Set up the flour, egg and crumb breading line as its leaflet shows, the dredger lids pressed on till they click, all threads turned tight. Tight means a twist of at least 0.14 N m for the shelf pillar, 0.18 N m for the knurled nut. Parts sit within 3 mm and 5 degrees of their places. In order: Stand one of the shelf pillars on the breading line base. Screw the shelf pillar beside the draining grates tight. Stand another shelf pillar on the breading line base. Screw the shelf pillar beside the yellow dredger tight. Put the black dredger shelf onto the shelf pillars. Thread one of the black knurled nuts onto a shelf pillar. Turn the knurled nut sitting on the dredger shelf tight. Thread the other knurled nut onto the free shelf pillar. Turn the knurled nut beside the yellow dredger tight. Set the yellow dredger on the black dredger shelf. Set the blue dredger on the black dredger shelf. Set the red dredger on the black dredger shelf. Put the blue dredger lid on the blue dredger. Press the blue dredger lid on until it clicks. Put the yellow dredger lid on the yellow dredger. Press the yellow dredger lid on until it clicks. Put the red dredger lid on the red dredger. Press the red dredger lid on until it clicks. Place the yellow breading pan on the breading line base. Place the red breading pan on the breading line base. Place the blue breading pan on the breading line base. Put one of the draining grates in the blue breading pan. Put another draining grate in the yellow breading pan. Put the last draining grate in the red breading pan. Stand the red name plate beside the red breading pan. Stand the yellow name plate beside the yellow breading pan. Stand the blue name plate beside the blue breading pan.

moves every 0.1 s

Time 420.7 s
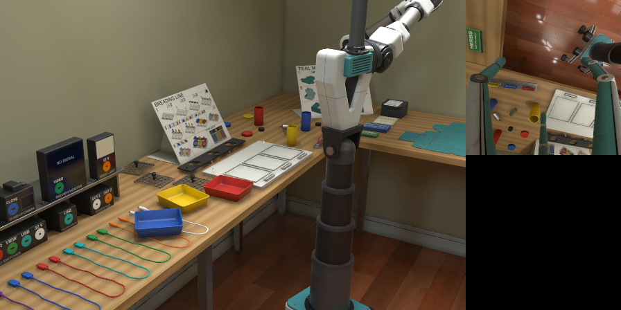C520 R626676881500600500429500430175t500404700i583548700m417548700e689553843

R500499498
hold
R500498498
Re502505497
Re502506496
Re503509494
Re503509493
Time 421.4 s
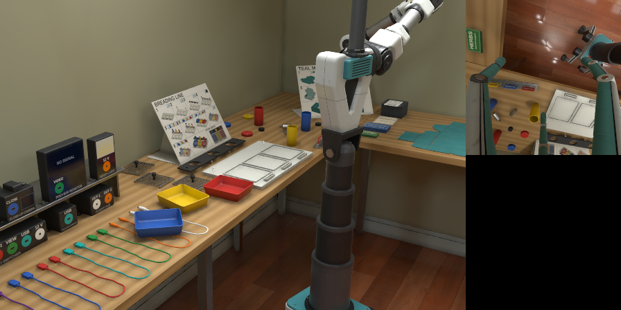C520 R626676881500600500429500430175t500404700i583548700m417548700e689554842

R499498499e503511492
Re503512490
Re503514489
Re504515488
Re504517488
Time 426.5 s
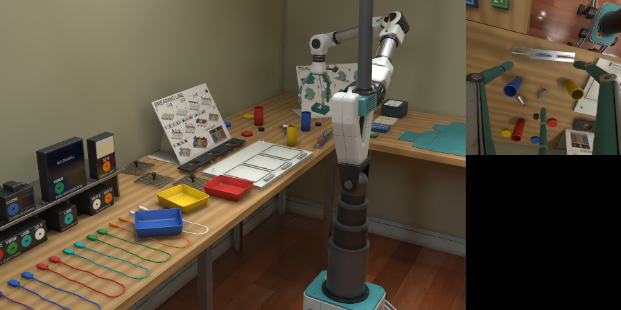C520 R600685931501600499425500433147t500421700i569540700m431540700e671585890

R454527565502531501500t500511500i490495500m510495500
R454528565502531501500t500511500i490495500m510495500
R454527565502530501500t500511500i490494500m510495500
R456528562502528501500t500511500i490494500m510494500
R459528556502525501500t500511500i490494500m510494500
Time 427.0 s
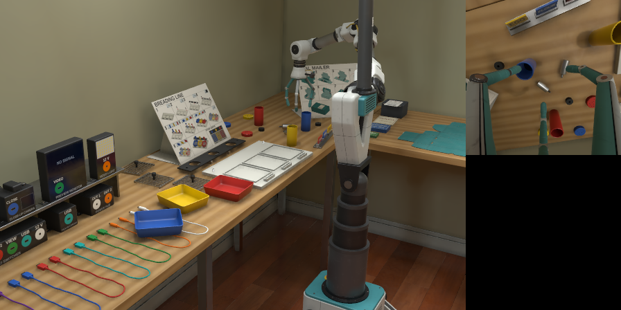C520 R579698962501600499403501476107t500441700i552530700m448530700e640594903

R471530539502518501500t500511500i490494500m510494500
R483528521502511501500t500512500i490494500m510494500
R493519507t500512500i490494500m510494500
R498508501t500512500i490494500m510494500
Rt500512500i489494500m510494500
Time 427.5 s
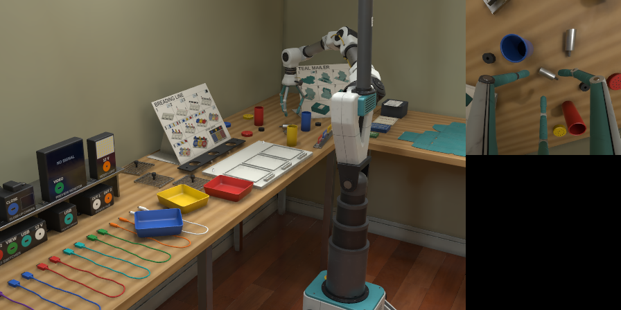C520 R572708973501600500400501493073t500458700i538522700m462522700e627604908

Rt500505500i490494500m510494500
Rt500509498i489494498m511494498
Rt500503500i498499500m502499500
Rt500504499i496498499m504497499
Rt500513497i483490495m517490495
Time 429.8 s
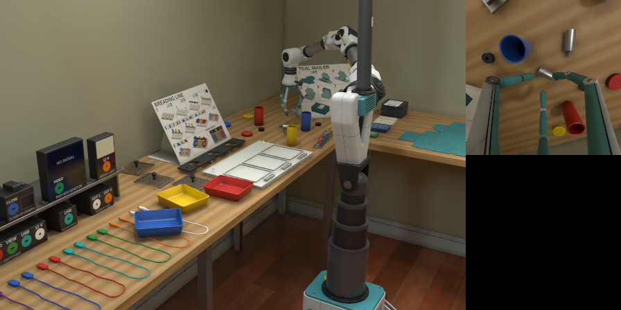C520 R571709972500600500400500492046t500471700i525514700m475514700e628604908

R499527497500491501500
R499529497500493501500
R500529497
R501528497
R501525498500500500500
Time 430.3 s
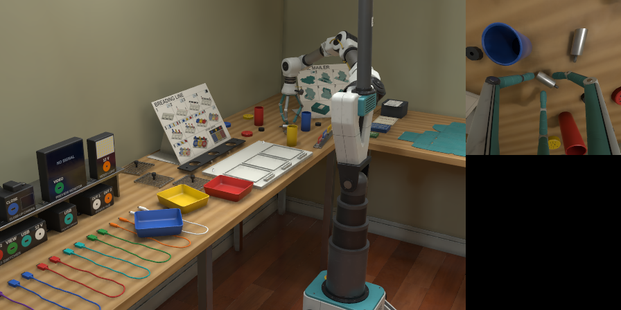C520 R571720972500600500402500482046t500471700i525514700m475514700e627610910

R501521498
R500513498
hold
hold
Rt500503500i497499500m503498500
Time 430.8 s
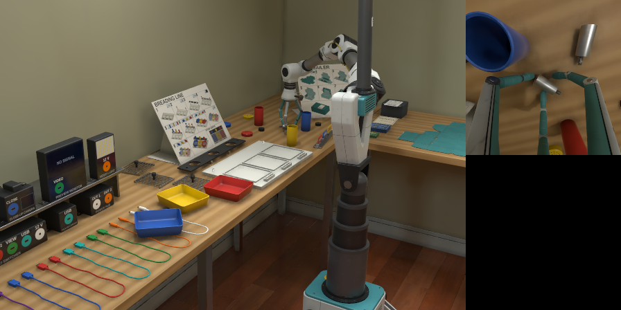C520 R571727972500600500402500483045t500471700i525514700m475514700e625613911

Rt500509500i492496500m505497500
Rt500510500i495497500
Rt500505500i495497500m505497500
Ri498499499m502499499
Rt500510497i486492496m514492496
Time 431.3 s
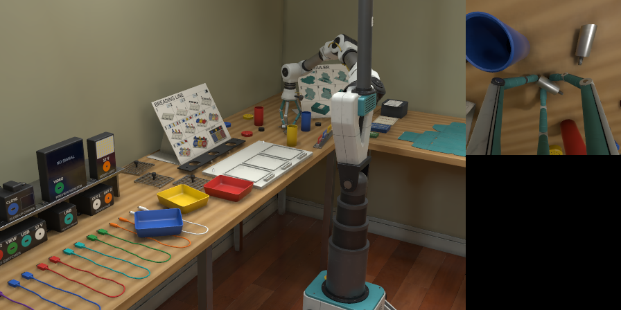C520 R571727972500600500402500483029t500480700i518511699m481510699e625613911

Rt500519494i476486491m523487491
Rt500521492i473485489m527485489
Rt500516494i477488491m523488491
Rt500511496i481491493m519490493
Rt500506498i484493494m516493494
Rt500505499i485494495m514494495
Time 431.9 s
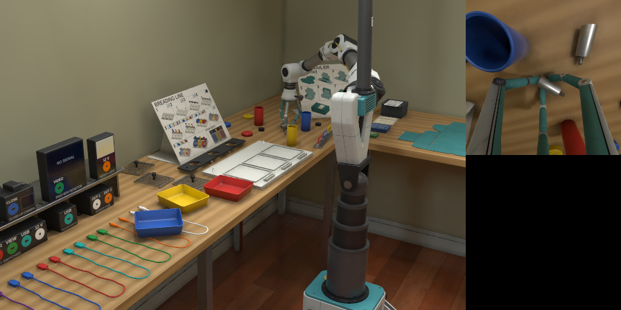C520 R571727972500600500402500483021t500486697i516508699m484508699e625613911

Rt500505499i486494495m514495495
R501491499t500505499
R501478499t500505499i487495496m513496496
R501461498t500504499i487496496m513497496
R500447497i487497496m512497496
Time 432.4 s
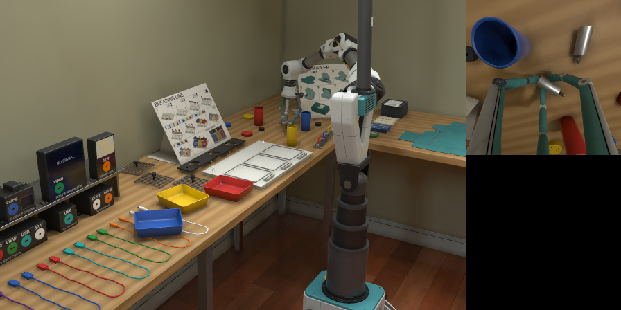C520 R571722972500600500402500483022t500485698i516508699m484508699e626610910

R502439493500497500500t500503499i488497496m512498496
R506437487500493500500m511498497e517475491
R513442474500484499500t500502500i489497497e528473489
R521453458500473499500t500503500i487496496m513497496
R529468442500463499500
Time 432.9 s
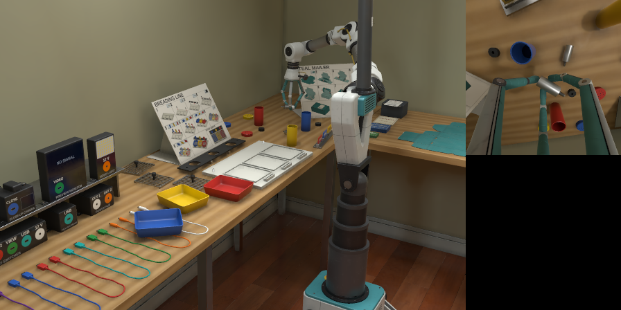C520 R574699965500600500405500468022t500485698i516509699m483509699e637596905

R534480432500457500500t500502499i488497496m511498496
R536488427500453500500t500501500i490498497m510499497
R536492425499452499500t500499500i492499498m508500498
R536493425499451499500i491498497m509499498
R536494425499451499500
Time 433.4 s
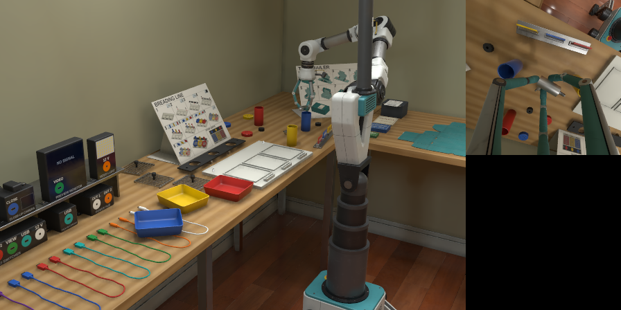C520 R589693936499600501445500416024t500484699i516509699m483510699e665591896

R535494427499453499500t500501500i488498497m511497497
R533494432499456499500t500503499i487497496m513497496
R527495443499463499500i486496496m514496496
R520496457499472499500i487497496m512497496
R513497472499482499500t500501500
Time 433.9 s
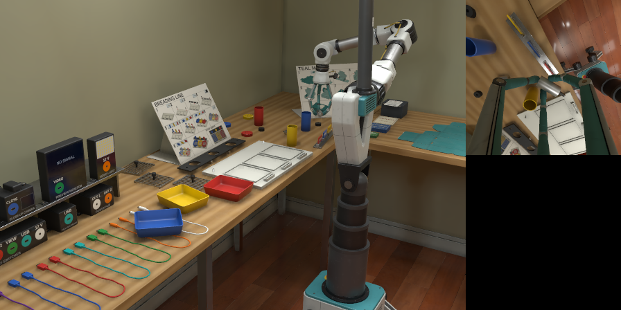C520 R601691912499600501498501400023t500484698i516509699m484509699e685593887

R507498485i488498496
Ri487497496m513497496
Rm512498497
R500498498
R500498498500500500500t500501500i488498497
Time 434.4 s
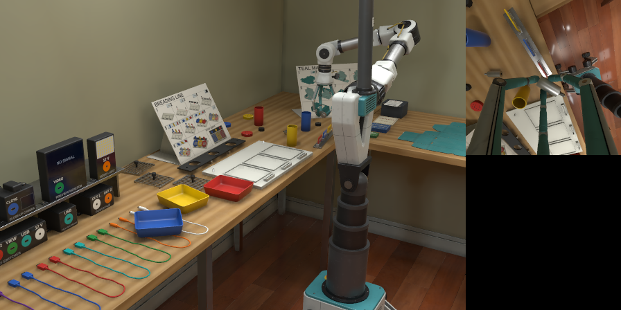C520 R604691907500600500509500400023t500484698i516509699m483509699e687594886

Rm511498497
R500499498500499500500i489498497
R499500498500498500500m510499497
R498502497500496500500t500499500i490498497e502509505
R497503496500494500500i491498498m509499498e503514508
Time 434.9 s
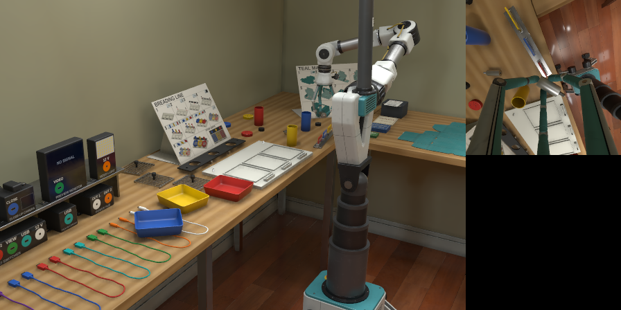C520 R603692907500600500512500401024t500484699i516509699m483510699e687594886

R496505495500492500500e504520511
R495506494501491500500t500504499i492495498m508496498e504524513
R494507493500490500500t500506498i491495497m509495497e503529515
R492507492500489500500t500505498e502533517
R491507492500489500500t500503499i491497497m508497498e501538518
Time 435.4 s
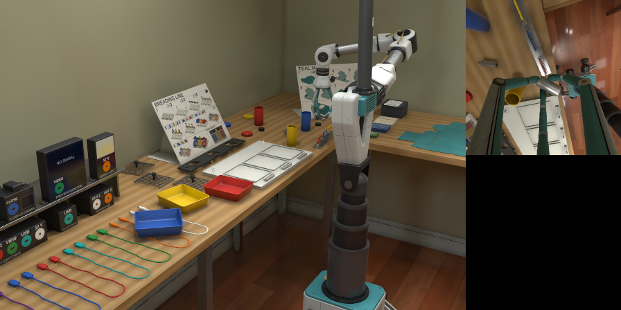C520 R601695905500600499526499403023t500484698i516508699m483509699e688604892

R489506492500488500500e499543520
R489506491500488500500t500503499i490497497m509497497e497547520
R488505491500488500500e495550520
R488505490501488500500m510497497e492553519
R486505489501487500500t500504499i490496497e486555519
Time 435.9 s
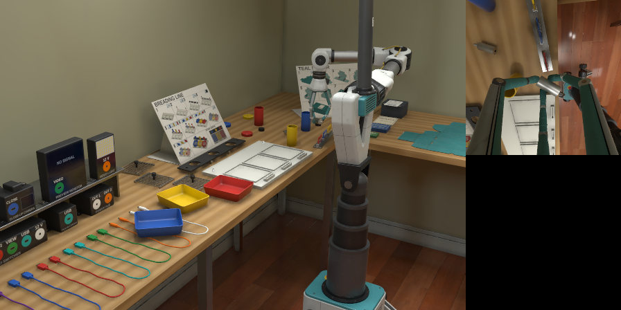C520 R596698901500600500542500409023t500484698i516509699m483509699e686624900

R484505488500486500500i489496497m511496497e483553518
R482505487500485500500t500505499i489496496
R480504486500483500500t500504499e476540515
R479504485500482499500m511497497e473531514
R476503483500480499500t500503499i490497497m510498497e471524513
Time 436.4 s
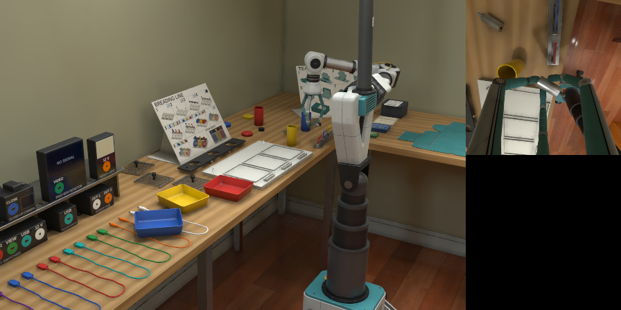C520 R589700896500600499562500422022t500485698i516509699m483509699e676645907

R474502482501478500500i491497497e469519512
R471500479501475500500e467514512
R469499477500473500500i490497497m510497497e465509512
R466497475500471500500i489496497m511496497e460503511
R465495473500468500500e458498510
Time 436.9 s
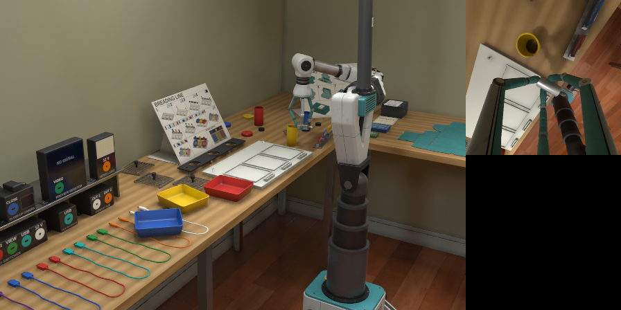C520 R576701888500600500587500451022t500485698i516509699m484509699e659651913

R463493470500466501500e454494508
R462491468500463501500i489497497m511497497e453489507
R461488467500461501500e453485506
R462485466500459500500e452478504
R463482465500457500500e452473501
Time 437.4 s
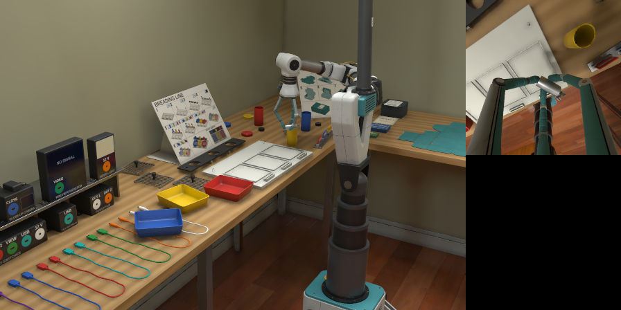C520 R561698876500600500600500498022t500485698i516509699m484509699e637647916

R464480465500456500500e453470498
R467479466500456501500e458467495
R471479469500458501500t500502500e465468494
R475479473500461501500e471469493
R479480478500465501500
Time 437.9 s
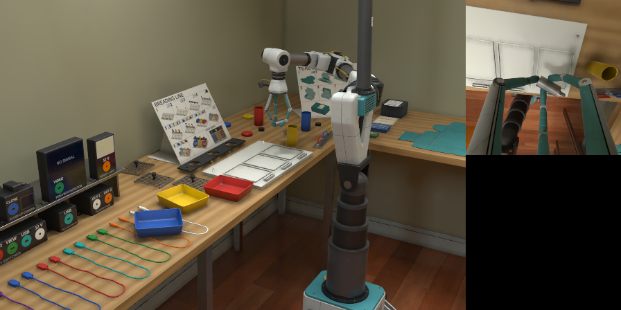C520 R548690863500600500582500557023t500484698i516509699m484509699e618633914

R483482482500469500500t500502499i490498497m509498497
R486483485500473500500t500501500i492499498m508498498
R489484487500477500500t500499500m507499498
R492486490500481500500t500501500m509498498
R494488493500485500500t500501500m508499498e503470495
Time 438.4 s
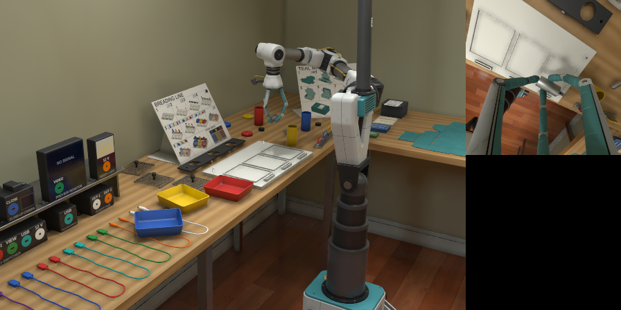C520 R542683857500600500555500584023t500484699i516509699m483509699e609629911

R495491494500489500500i491498497m509498497e504469495
R497492496500492501500i492499498m508499498e506475496
Rt500499500i493499498m507499498e503493499
R499498499m506499498
Ri494500499
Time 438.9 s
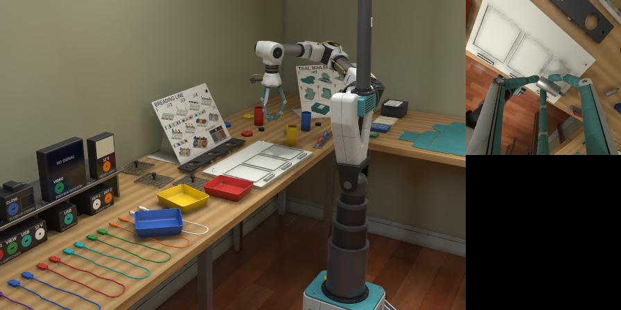C520 R540681856500600500544500590024t500483699i516509699m483510699e610620910

R501498498500500500500t500503499i493496498m506496498
Rt500506498i491495497m509495497
Ri490495497m510495497
Rm510496497
Rt500504499
R498501495500499500500m510497497
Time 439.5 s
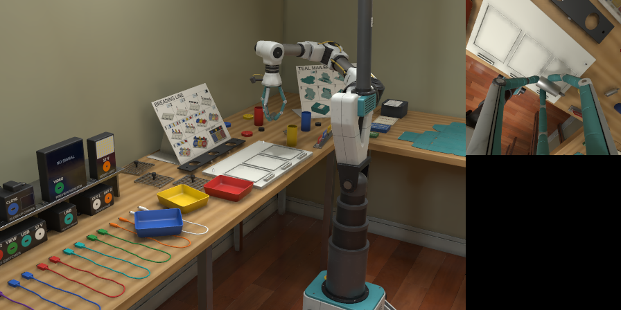C520 R540681856500600500544500590022t500484698i516508699m483508699e610620910

R494508487500497500500
R488517475500494500500i491497497m509497497
R482526463501491500500
R478533453501488500500e456509485
R475538447501487500500e451509480
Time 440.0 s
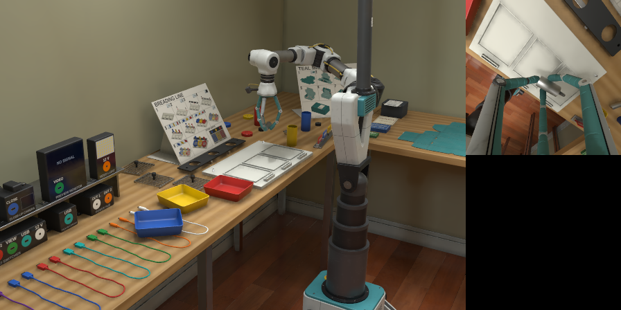C520 R534690844500600500534500594022t500484698i516509699m483509699e599622907

R473541444500486500500
R472542443500486500500
R473542442499486500500
R473542443500486501500
R474540444500486501500
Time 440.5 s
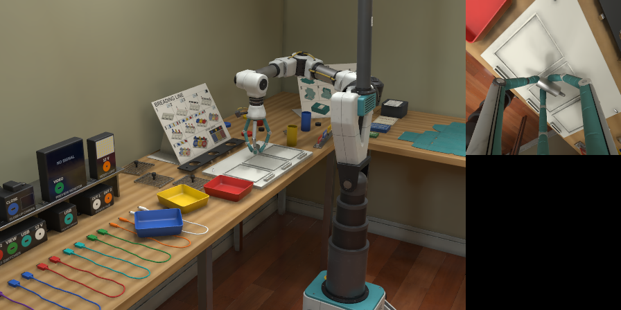C520 R524706823501600500517499599022t500485698i516509699m483509699e575629894

R476537449500487501500
R479531456500489501500
R485523467499492501500
R490515477499494501500
R495507488t500503499i490497497m510498497
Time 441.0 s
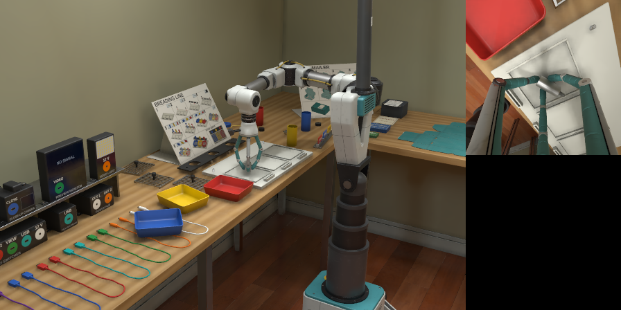C520 R515719805500600500501500600022t500485698i516509699m483509699e561636881

R498503494
hold
Ri489497497m510497497
hold
hold
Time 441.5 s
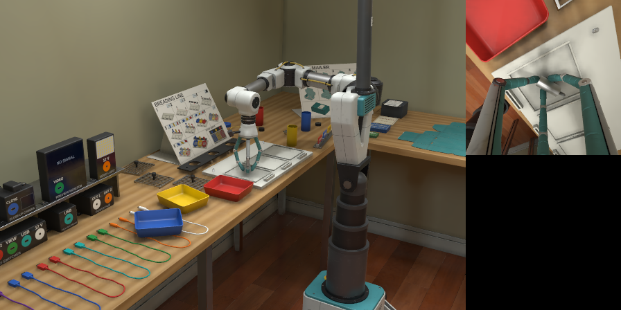C520 R515720805500600500500500600022t500485698i516509699m483509699e561637880

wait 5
R501499500
hold
Ri489498496
hold
Rm511497497
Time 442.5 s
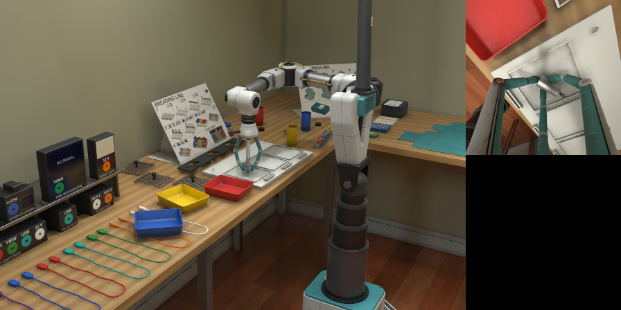C520 R515720805500600500500500600022t500485698i516509699m483509699e561637880

Rt500504499i487496496m512496496
Rt500505499i486496496m514495496
R500500498
R500502498
R500504498t500503499i488496497m512496497
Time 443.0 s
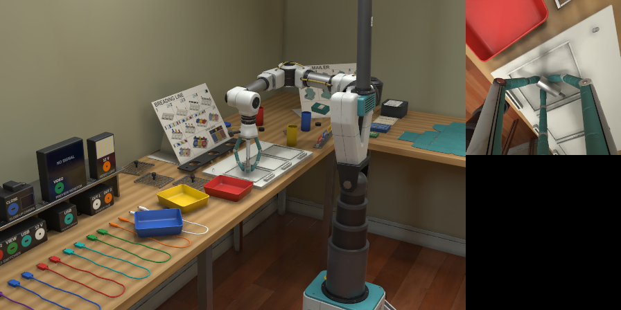C520 R515721805500600500500500600022t500485698i516510699m483509699e561637880

R500505499t500502499i489497497m511497497
R500505499t500501499i490497497m510498497
R500505499t500501500i491498497
R501505499t500502500i489497497m512497497
Rt500504499i487496496m514496496
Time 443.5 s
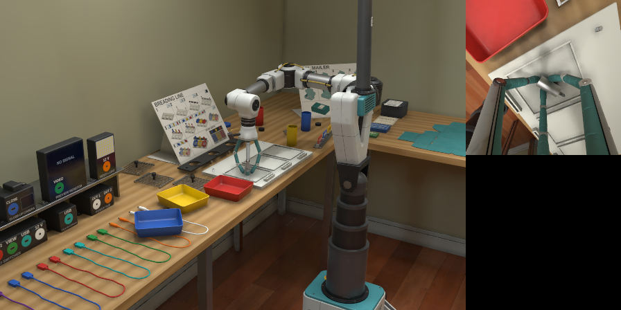C520 R515723805500600500500500600023t500485698i516510699m483509699e561639880

Ri488496496m512497496
Rt500502500i489497497m511497497
Rt500501500i490497497m510497497
hold
Rt500501500i492498498m508498498
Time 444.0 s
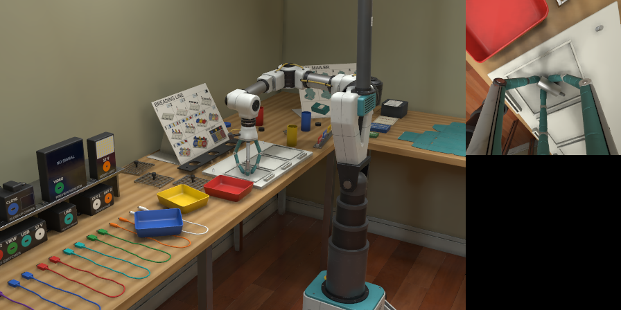C520 R515723805500600500500500600023t500485698i516510699m483509699e561639880

Ri497499499m503499499
Rt500499500i501500500m499500500
Ri501500500m499501500
Rt500498500i501501500m499501500
Rt500497500i501501500m498501500
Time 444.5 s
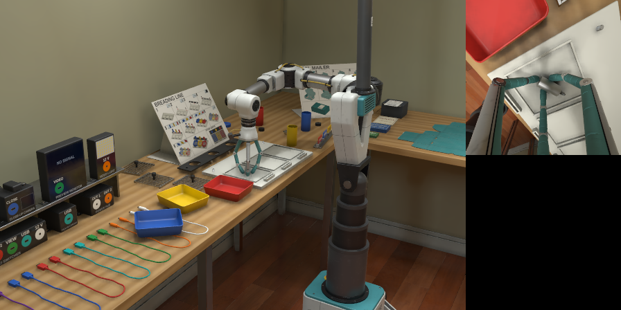C520 R515723805500600500500500600027t500483699i518511699m482510699e561639880

Rt500495500i503502500m496502500
Rt500488500i508505500m492505500
Rt500489501
Rt500492501i506503500
hold
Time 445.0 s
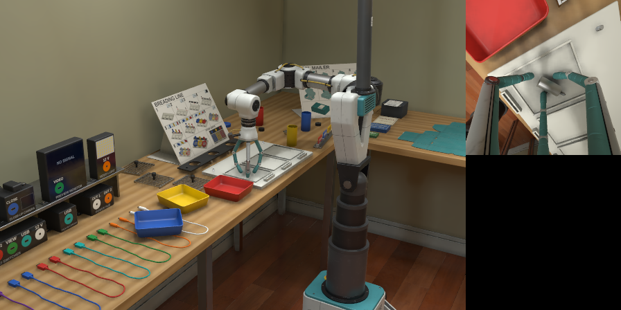C520 R515723805500600500500500600048t500470699i526515699m474515699e561639880

hold
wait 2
R500498501496500500500e507501509
R500496503491500500500
R500495507485500500500
R501493509479500500500
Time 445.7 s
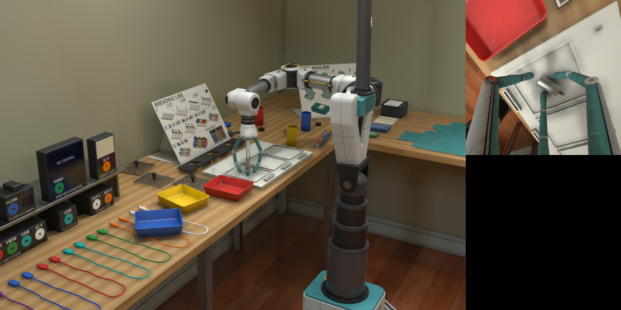C520 R515722806500599489500511599049t500469700i527516699m473515699e564640885

R501493511476500500500
R501493512474500500500t500503500i498499500m502499500
R500496512473500500500t500505500i496498500m504498500
R500500512472500500500t500504500
R500505511472500500500t500507498i491495498m509495498
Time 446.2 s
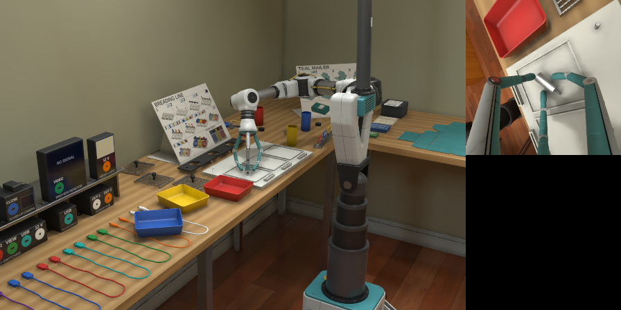C520 R515720808501588452500548588041t500474699i524514699m477514699e581655898

R500508511473501501500t500501500i499499500m501499500
R501508509475501501500t500499501
R501508508478501501500t500497501
R501506506483500500500
R500505504488500500500t500504500i498499501m502499501
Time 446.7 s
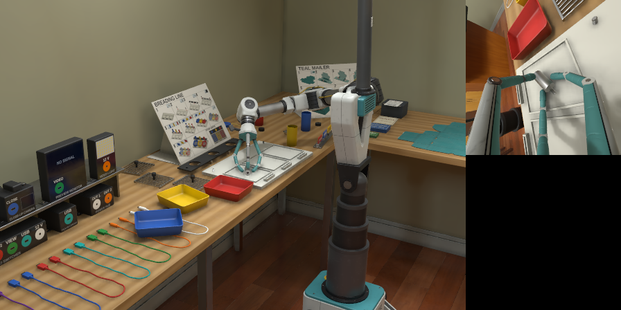C520 R515722811500568427500573568038t500474700i522511699m478511699e595672902

R500503502493500500500t500505500i496499501m504499501
Rt500505500
Rt500505500i495499500m505499500
Rt500508498i491497497m509497497
hold
Rt500510497i490495497m509495497
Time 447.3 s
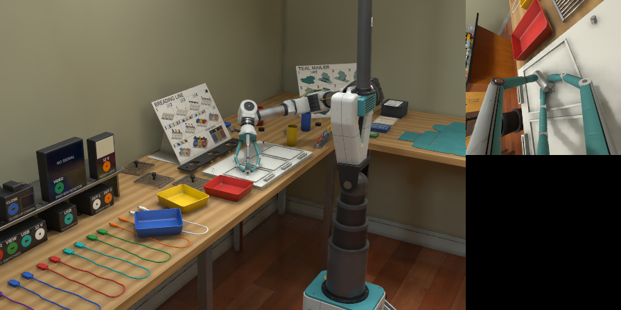C520 R515722811500564423500577564026t500479699i517509699m484509699e597675902

Rt500510497i489495497m510495497
Rt500511497i488494496m512494496
Rt500512497i487493496m513493496
Rt500513496i485492495m514492495
Rt500514496i484491494m516491494
Rt500515496i483491494m517491494
R500493498t500516495i481490493m518490493
R500480498503500500500t500517495i480489492m520489492
R500471497508500500500i479488492m521488492
R500472495515500500500i478487491m522488491
R501481492522499499500t500511497i481489493m519490493e476457500
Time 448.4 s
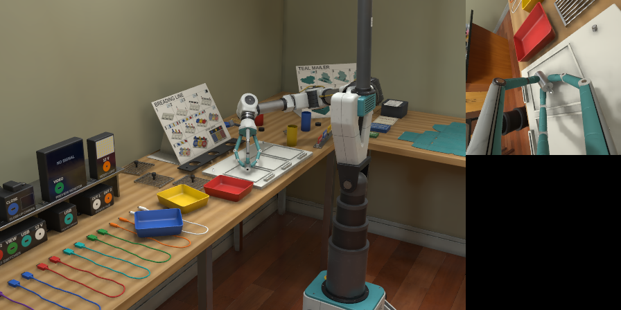C520 R515716811499569428500572569021t500484698i516508699m484508699e595669903

R501489491526499499500t500510497i482491493m517491493e471455496
R500495491528500499500t500509497i483492494m516492494e467453491
R500497491529500500500t500508498i484493495m515493495
R500498491529500500500t500507498i485493495
R500499491529500500500m515494495
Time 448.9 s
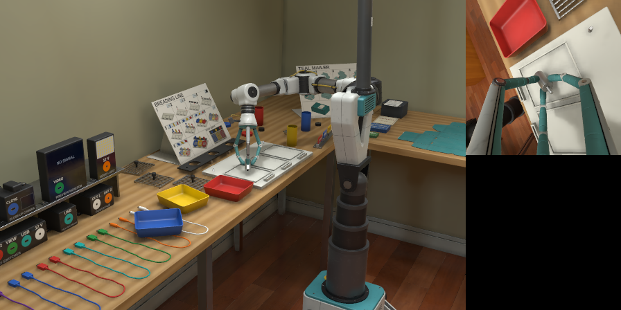C520 R515715810500590456500544590022t500484698i516508699m484508699e581650898

R500499491529500500500
R500500491529500500500t500507498i485494495m514494495
R500500490528500500500t500506498
R500501490528500500500
R500501490528500500500m514495495
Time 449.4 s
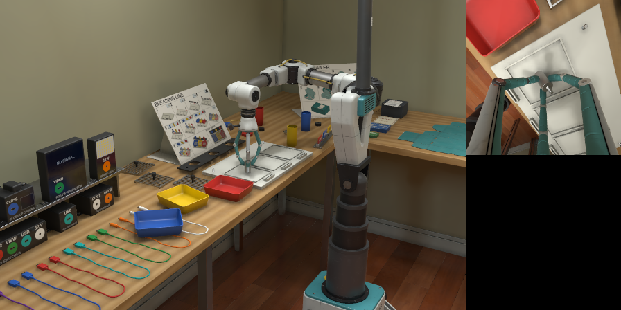C520 R515716809500600500500500600022t500484698i516509699m484508699e563634883

R500502490529500500500t500507498i484493494m516494494
R501502491528500500500i483493494m517494494
R501502492526500500500t500508498i482493494
R501502493521500500500
R500501494516500500500i483494494m516494495
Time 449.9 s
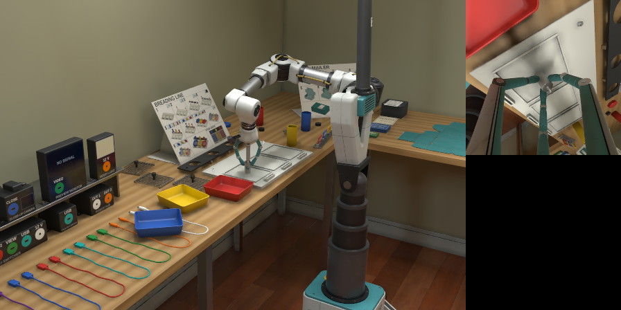C520 R515717809500593537500463593022t500484698i516509699m485509699e550626860

R501502496510500500500
R501503498t500506498i484495494m515495495
R501504499
R500503499t500505499i485495495m515496495
R500503499t500502500i492497498m507498498
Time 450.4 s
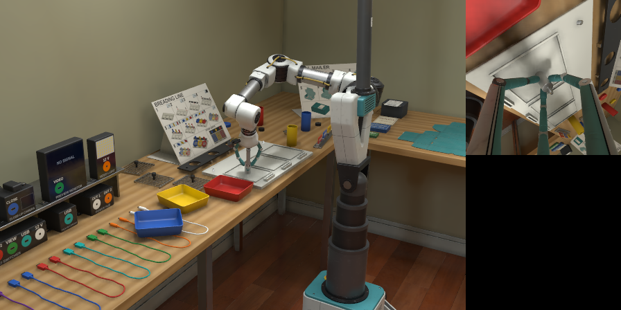C520 R515718809500589545500455589022t500484698i516509699m484509699e547625854

Rt500499500i500500501m500499500
Rt500499500i501500500m499500500
Rt500498500i501500500m499500500
Rt500498500i502501500m498501500
Rt500497500i502501500m498501500
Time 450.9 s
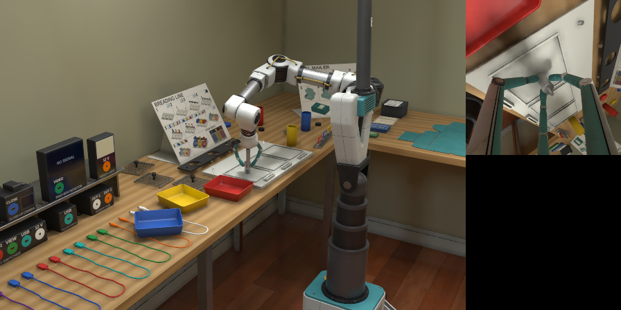C520 R515718809500589545500455589026t500482698i518510699m482510699e547626854

Rt500492500i506504500m494504500
Rt500492501
Rt500494501
Rt500497501i502501500m498501500
R501499499498500500500
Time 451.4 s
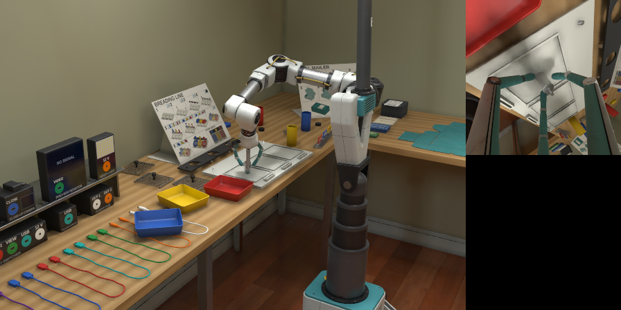C520 R515718809500589545500455589043t500473699i524514699m476514699e547626854

R501500501493500500500
R501500503486500500500
R500501506479500500500
R500501507475500500500
R501501507473500500500
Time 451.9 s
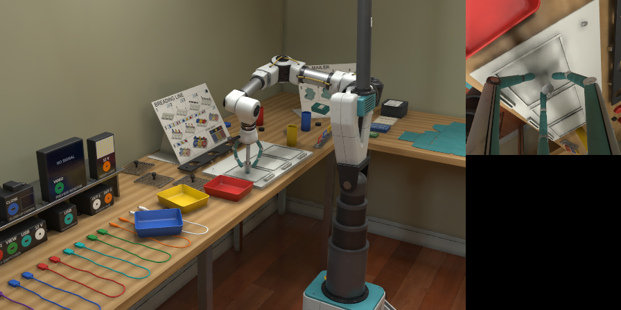C520 R515719809500597526500474597044t500472700i525514699m475514699e553629868

R501502506476500500500
R501501504482500501500
R500501502488500501500t500506500i495497500m504498500
R500500499t500511500i491495500m509495500
Rt500504499i495497499m505497499
